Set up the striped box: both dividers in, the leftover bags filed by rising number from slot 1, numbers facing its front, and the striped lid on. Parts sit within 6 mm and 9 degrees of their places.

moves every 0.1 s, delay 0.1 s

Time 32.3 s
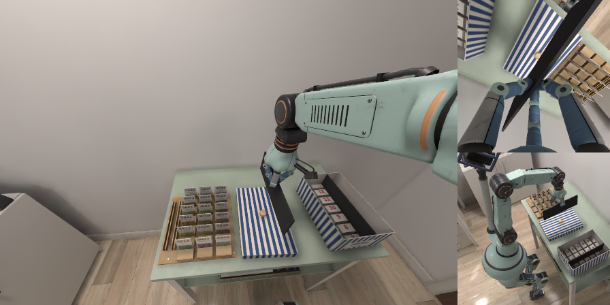C539 R546599332501600505401502488002t500489646i505505646m493505645e553512245

R563500505501499498500
R563500505501499498500
R564500505
R564501505501500499500
R563503505501500499500
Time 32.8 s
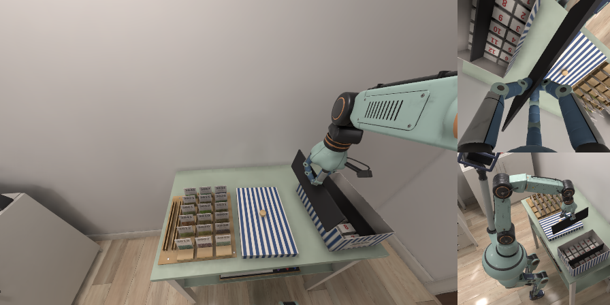C539 R576599334502600507401503487002t500489646i505505646m493505645e554512249

R560506505501500498500
R547511504
R532515503
R517513502
R507510501
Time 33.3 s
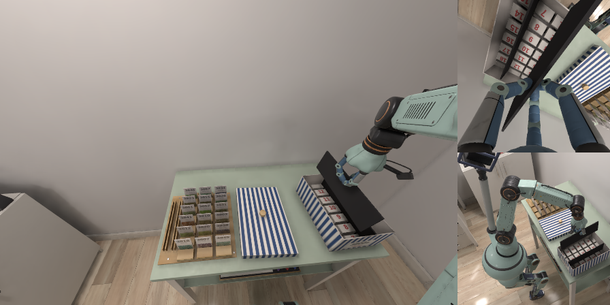C539 R603603336503600508401504487002t500489646i505505646m493505645e560515259

R502506500
R501504501
hold
hold
hold
